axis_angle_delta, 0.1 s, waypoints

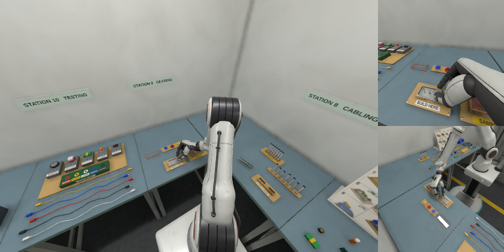R 560 -97 51, 5 59 -81, 100 -7 2, 2, tips 21 48 177, 23 81 178, 9 62 98, -14 58 88, -30 57 79. Camera 16 114 837, 67 -37 -64, -48 -88 0

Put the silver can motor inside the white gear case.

position: -0.2 0.0 -0.3; rotation: -0.03 0.95 0.32 3.1; gripper: 0.0; thumb: 0.1 0.3 -0.1; index: 0.0 -0.2 -0.1; middle: 0.0 0.0 0.1; ring: 0.0 0.0 0.0; little: 0.0 0.0 0.0
